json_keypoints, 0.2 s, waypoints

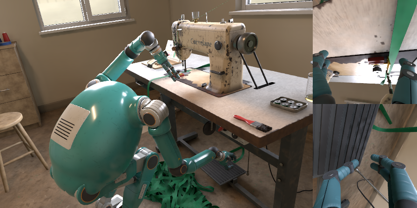R 674 -375 145, 71 -17 -68, 70 12 70, 27, tips 0 -23 145, 12 22 147, -12 21 147. L 417 -148 784, 35 -32 -88, 60 80 -5, 126, tips 0 88 138, 12 -88 138, -12 -88 138. Base. Camera -509 -930 1150, 65 65 -40, 67 -73 -11
{"right": {"points": [588.6, -354.3, 227.2, 657.1, -378.1, 128.7, 690.5, -372.4, 162.0], "thumb": [0.0, -23.5, 145.4], "index": [11.5, 21.7, 146.9], "middle": [-11.5, 20.5, 146.9]}, "left": {"points": [375.2, -110.1, 890.2, 461.0, -89.9, 780.8, 373.4, -206.5, 788.0], "thumb": [0.0, 88.2, 137.7], "index": [11.5, -87.7, 137.6], "middle": [-11.5, -88.2, 137.6]}, "base": [0.0, 0.0, 0.000]}

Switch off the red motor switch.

{"right": {"points": [528.6, -342.5, 250.3, 595.2, -369.4, 150.7, 632.3, -356.7, 186.0], "thumb": [0.0, -25.8, 145.2], "index": [11.5, 24.8, 146.7], "middle": [-11.5, 23.6, 147.0]}, "left": {"points": [351.4, -98.7, 903.0, 440.4, -79.4, 796.0, 351.6, -195.3, 801.0], "thumb": [0.0, 88.9, 136.6], "index": [11.5, -87.7, 137.2], "middle": [-11.5, -88.2, 137.5]}}
